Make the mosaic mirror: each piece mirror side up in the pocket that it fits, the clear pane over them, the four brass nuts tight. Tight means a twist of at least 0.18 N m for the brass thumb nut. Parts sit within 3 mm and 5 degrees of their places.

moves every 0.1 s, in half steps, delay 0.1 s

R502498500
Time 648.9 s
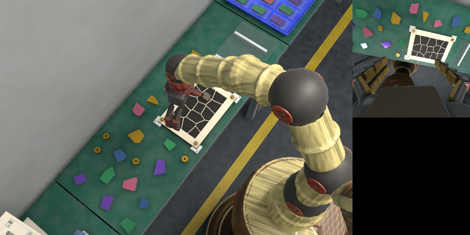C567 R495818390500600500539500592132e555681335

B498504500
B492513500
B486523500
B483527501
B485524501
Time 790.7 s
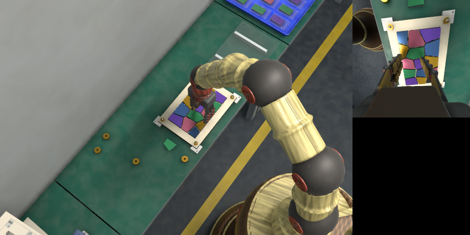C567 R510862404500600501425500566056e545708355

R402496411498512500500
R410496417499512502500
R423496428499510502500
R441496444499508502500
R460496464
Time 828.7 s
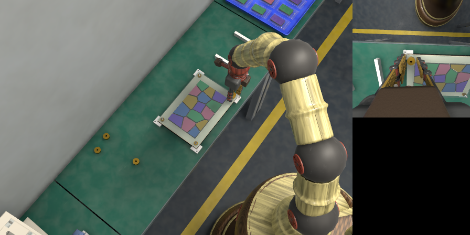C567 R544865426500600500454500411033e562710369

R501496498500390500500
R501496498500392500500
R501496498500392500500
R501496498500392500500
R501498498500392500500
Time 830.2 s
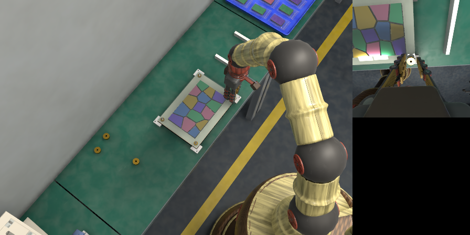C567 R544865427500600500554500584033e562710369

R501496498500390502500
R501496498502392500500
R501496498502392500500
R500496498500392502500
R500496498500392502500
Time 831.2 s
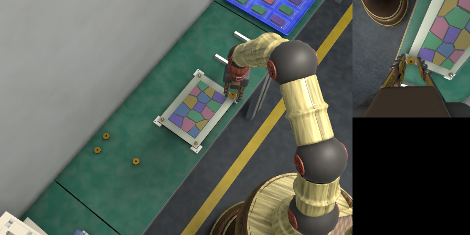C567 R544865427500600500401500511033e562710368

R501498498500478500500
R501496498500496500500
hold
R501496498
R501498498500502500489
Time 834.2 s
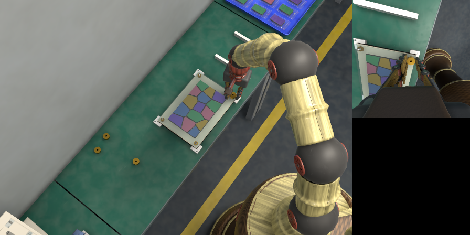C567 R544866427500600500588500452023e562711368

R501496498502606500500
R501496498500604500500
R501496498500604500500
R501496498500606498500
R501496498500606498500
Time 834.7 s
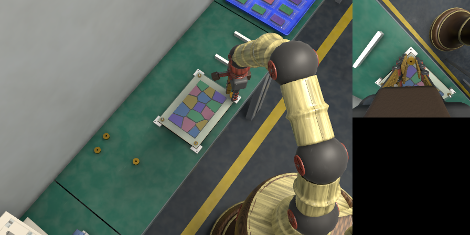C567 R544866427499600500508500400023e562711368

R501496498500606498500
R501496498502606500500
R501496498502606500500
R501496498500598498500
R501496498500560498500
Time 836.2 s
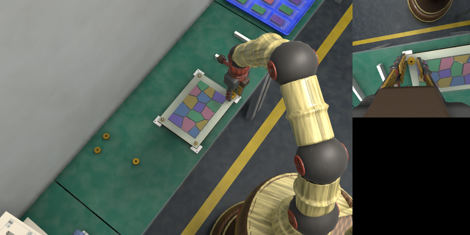C567 R544866427500600500437500422033e562711368

R501496496500392502500
R501498498500392500500
R501498498500390500500
R501496498500390502500
R502496500500392502500
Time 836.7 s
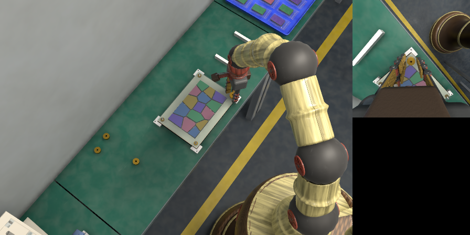C567 R544866426500600500533500406033e562711368

R502496500500392500500
R501496498500392500500
R501496498500392502500
R501496498500392502500
R502496500500390500500
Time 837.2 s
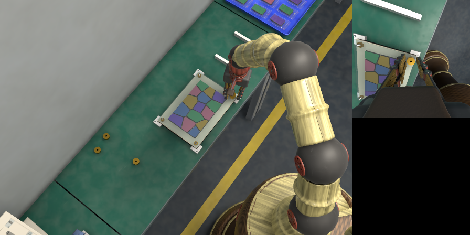C567 R544866427500600500598500478033e562711368

R500496500500390500500
R500496498500392500500
R501496498500392502500
R501496498500392502500
R500496498500392500500
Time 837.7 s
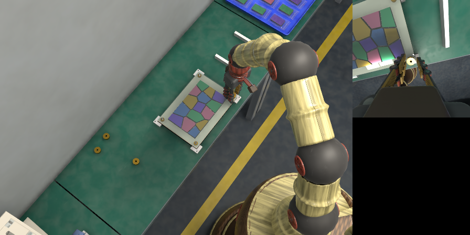C567 R544866427500600500577500564033e562711368

R500496498502390500500
R500496498500390502500
R501496498500392502500
R502496500500392500500
R500498498500392500500
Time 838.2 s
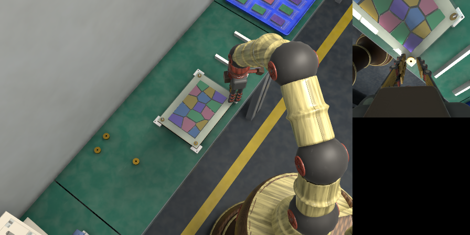C567 R544866427500600500476500597033e562711368

R500496498500392502500
R499496496500392502500
R501496496502390501500
R501496496502390500500
R501496498500400500500
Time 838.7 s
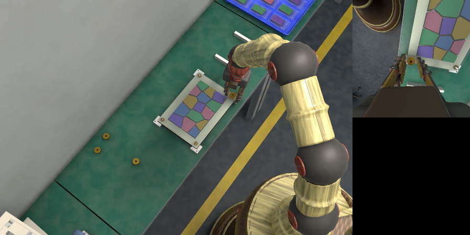C567 R544866427500600500405500530033e562711368

R500496498500438500500
R501498498500476500500
hold
hold
R501496498500504502489
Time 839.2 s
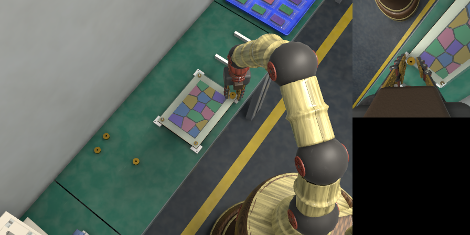C567 R544866427500600500400500492033e562711368

R501496498500506500500
R501496498500512500500
R500496498500520500500
R500496500500538500500
R500496500500560500500
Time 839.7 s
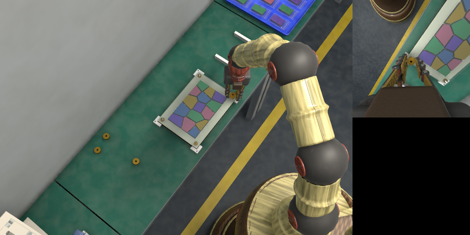C567 R544866427500600500400500505024e562711368

R502496500502584500496
R502496500502598500500
R502496500500604500500
R502496500500606500500
R502496500500606498500
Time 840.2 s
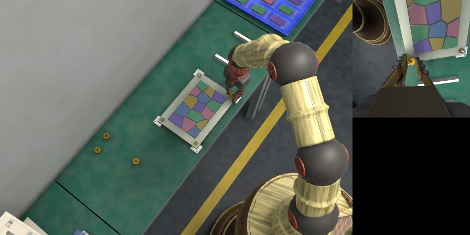C567 R544866427499600500437500577024e562711368

R502496500500604498500
R502496500500604500500
R502496500500606500500
R502496500500606498500
R502496500500604498500
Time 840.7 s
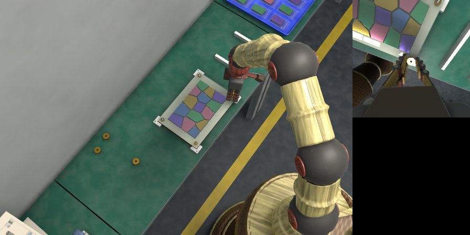C567 R544866427499600500520500598024e562711368

R501496498502604500500
R503496497502606500500
R503496497500606500500
R503496497500604498500
R501496498500604498500
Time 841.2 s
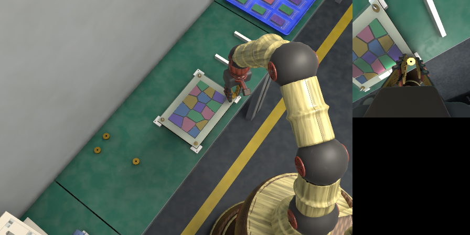C567 R544866427500600500596500528024e562711368

R501496498500606500500
R501496498500606500500
R501496498500604500500
R501496498501604498500
R501496498501606498500
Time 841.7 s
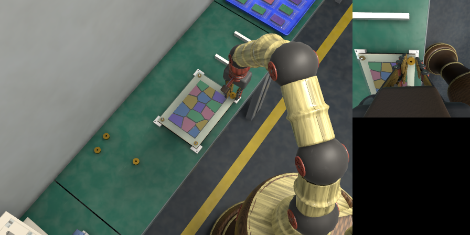C567 R544866427499600500577500436024e562711368

R501496498500606500500
R501496498500606500500
R501496498500606500500
R501496498500604498500
R501496498500604498500
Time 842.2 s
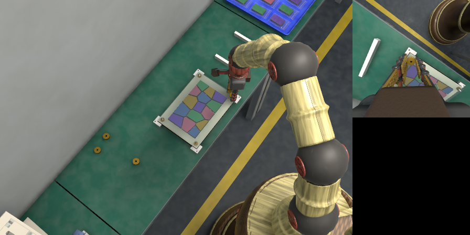C567 R544866427499600500489500401024e562711368

R501496498500606498500
R501496498500606500500
R501496498502598500500
R501496498500562500500
hold
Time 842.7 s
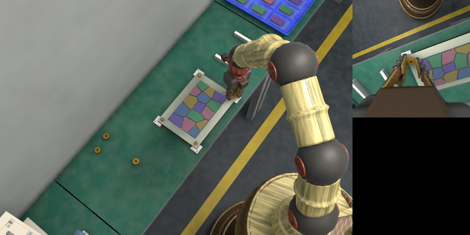C567 R544866427500600500414500449024e562711368

hold
hold
R501496498500496500510
R501496498500490500509
R501496498500478500500
R501496498500464500500
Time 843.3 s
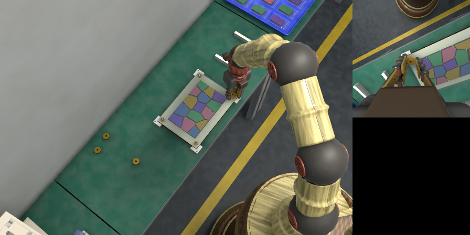C567 R544866427500600500414499449024e562711368

R500496498502434500500
R500496498500406500500
R501496496500394500500
R503498497500392502500
R503498497500392502500
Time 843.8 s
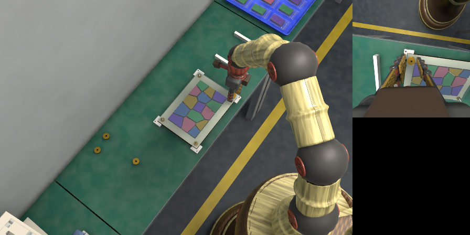C567 R544866427500600500464500407033e562711368

R501496498500392500500
R500496498500392500500
R501496498500392500500
R501496498500392502500
R501496498500392502500
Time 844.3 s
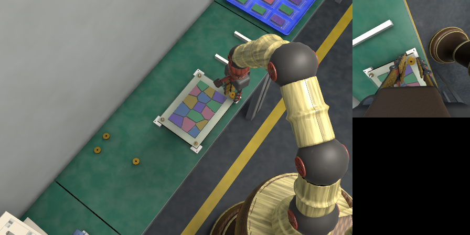C567 R544866427500600500560500420033e562711368

R502498500500392500500
R502498500500392500500
R501496498500392500500
R501496498500390500500
R501496498500390500500
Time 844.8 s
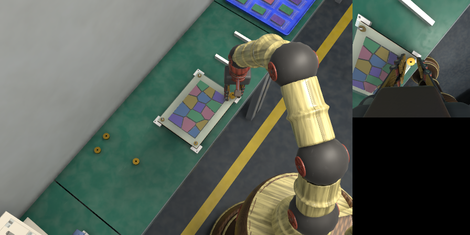C567 R544866427500600500600500508033e562711368

R500496498500392500500
R500496498500392502500
R500496498500392502500
R501496498500392500500
R501496498500392500500
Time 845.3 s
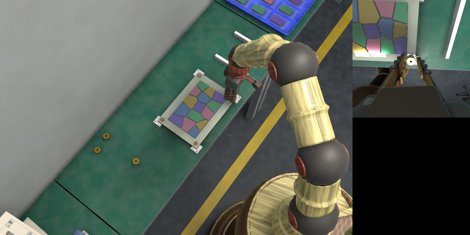C567 R544866427500600500545500589033e562711368

R500498498500392500500
R500498498500392502500
R499496496500392502500
R501496498500392500500
R501496498500390500500
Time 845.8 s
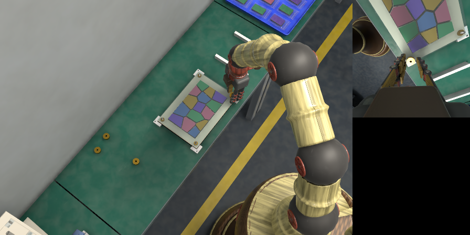C567 R544866427500600500448500586033e562711368

R501496498500392502500
R501496496500392502500
R501496496500398502500
R501496498500436500500
R501496498
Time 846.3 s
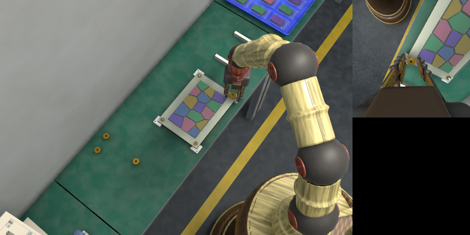C567 R544866427500600500400500503033e562711368

hold
hold
R501496498500502500488
R501496498500504500500
R500496498502510501500
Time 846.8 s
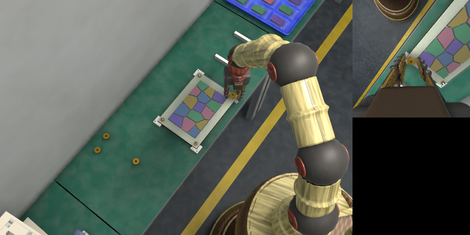C567 R544866427500600500400500494033e562711368

R500498498502520501500
R501498498500540500500
R502496500500562500500
R502496500500582500500
R502496500500596498496
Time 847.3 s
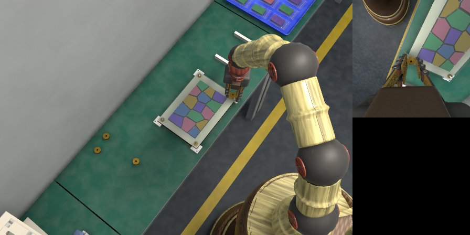C567 R544866427500600500401500517024e562711368

R502496500500604498500
R502496500500606500500
R502496500502606500500
R502496500500604498500
R502496500500604498500
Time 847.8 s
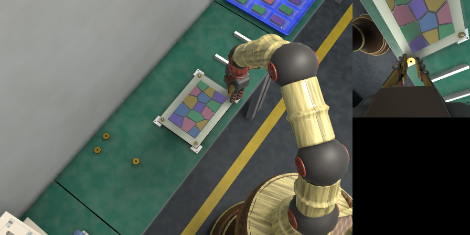C567 R544866427500600500463500593024e562711368

R502496500500606500500
R501496498502606500500
R501496498502604500500
R501496498500604498500
R502496500500606500500
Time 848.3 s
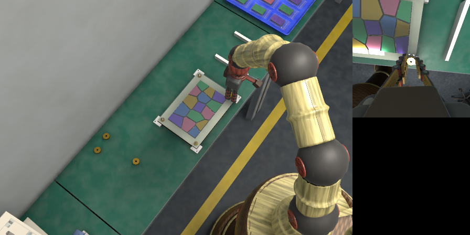C567 R544866427500600500556500583024e562711368

R501496498500606500500
R501496498502604500500
R501496498500604500500
R501496498500606500500
R501496498500606498500
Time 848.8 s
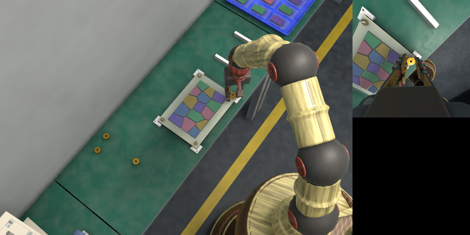C567 R544866427500600500600500500024e562711368

R501496498500604498500
R501496498500604498500
R501496498502606500500
R501496498501606498500
R501496498500604498500
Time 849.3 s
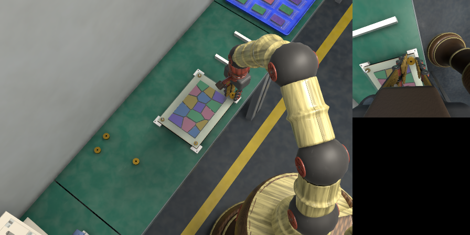C567 R544866427500600500555500416024e562711368

R501496498500604500500
R501496498500606500500
R501496498500606500500
R501496498500606498500
R501496498500604498500
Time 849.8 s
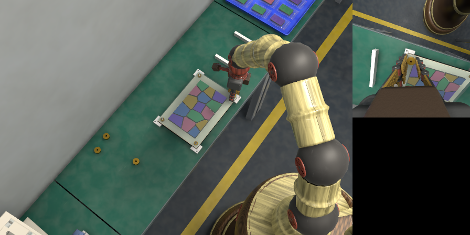C567 R544866427499600500461500408024e562711368

R501496498500598498500
R501496498500562500500
R501496498500522500500
hold
hold
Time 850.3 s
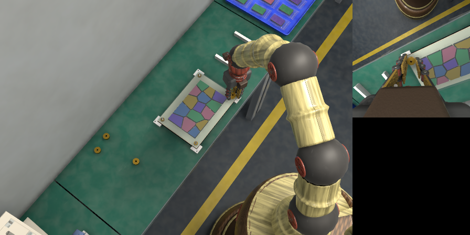C567 R544866427500600500412500452024e562712368

R501496498500496500510
R501496498500490500509
R501496498500478500500
R501496498500464500500
R501496498500436500500
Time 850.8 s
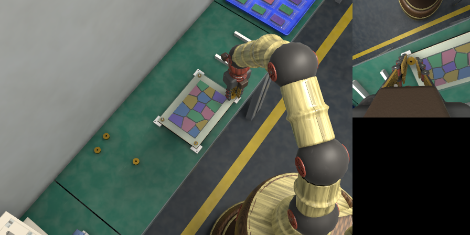C567 R544866427500600500419500442027e562712368

R501496498500410500500
R501498496500398502500
R501498496500396502500
R501496498500396502500
R502496500500396500500
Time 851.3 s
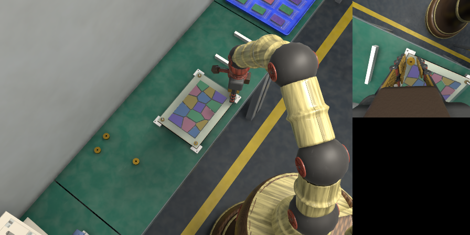C567 R544866426500600500491500400033e562712368

R502496500500396500500
R501496498500396502500
R501496498500396502500
R501496498500396500500
R501496498500396500500
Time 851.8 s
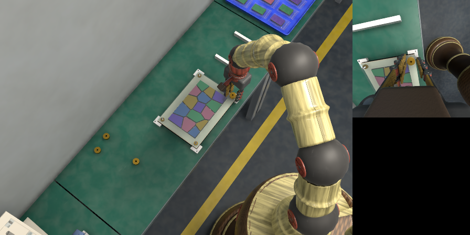C567 R544866427500600500577500436033e562712368

R501496498500396500500
R501498498500396502500
R500496498500396502500
R502496500500396500500
R502496500500396500500
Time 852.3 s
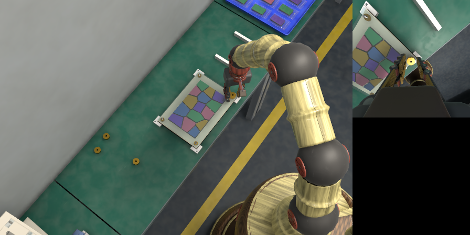C567 R544866427500600500596500528033e562712368

R500498498500396500500
R500496498500396502500
R500496498500396502500
R501496498500396502500
R501496498502396500500
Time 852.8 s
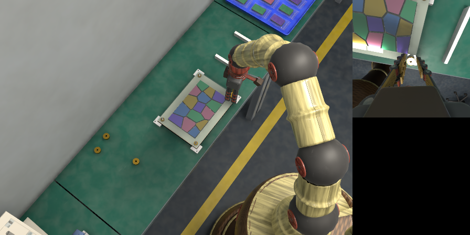C567 R544866427500600500531500595033e562712368

R500496498502404500500
R500496498500440500500
R501498498500478500500
hold
hold
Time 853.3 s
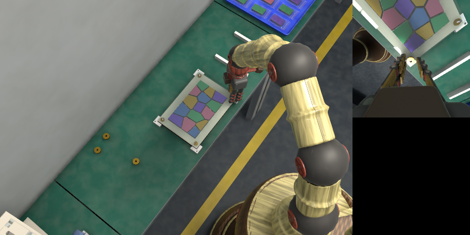C567 R544866427500600500475500597033e562712368

R500496498500502500484
R500496498500506500500
R501496498500512500500
R501496498500520500500
R501496498500538500500
R501496498500560500500
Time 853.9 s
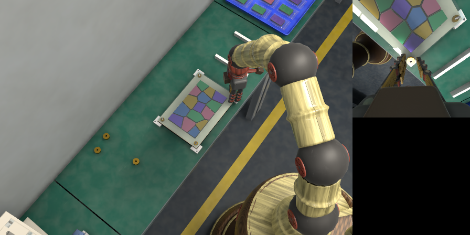C567 R544866427500600500484500599030e562712368

R502496500502580500500
R502496500502590500500
R502496500500594500500
R502496500500596500490
R502496500500596500500
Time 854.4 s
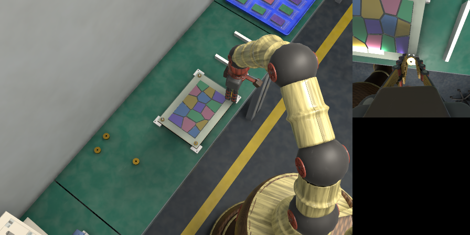C567 R544866427500600500546500589023e562712368

R502496500502596500500
R502496500502596500500
R502496500500596500500
R502496500500596498500
R501496498501596498500
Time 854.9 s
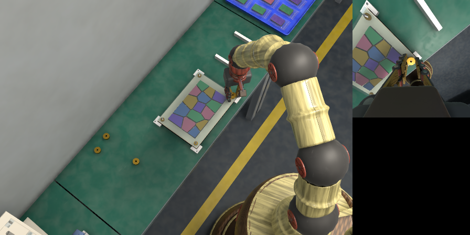C567 R544866427499600500599501511023e562712368

R501496498501596498500
R501496498500596498500
R501496498500596498500
R501496498500594498500
R501496498500584498500
